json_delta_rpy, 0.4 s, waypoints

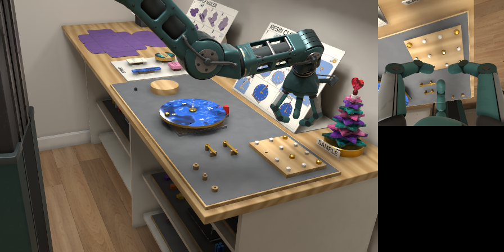R 606 124 972, -1 1 -100, -50 -86 0, 33, tips 0 -25 137, 21 12 137, -21 12 136. Base. Camera 117 -837 1467, 18 88 -45, 98 -18 4

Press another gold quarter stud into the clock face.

{"arm": {"position": {"x": 4.8, "y": -9.3, "z": -0.9}, "rotation": {"roll": -0.3, "pitch": -0.2, "yaw": -0.8}, "thumb": {"thumb_x": 0.0, "thumb_y": 0.0, "thumb_z": 0.1}, "index": {"index_x": -0.3, "index_y": -0.1, "index_z": 0.0}, "middle": {"middle_x": 0.1, "middle_y": 0.3, "middle_z": -0.1}}, "base": {"forward": 0.2, "left": 0.0, "turn_left": 0.0}}
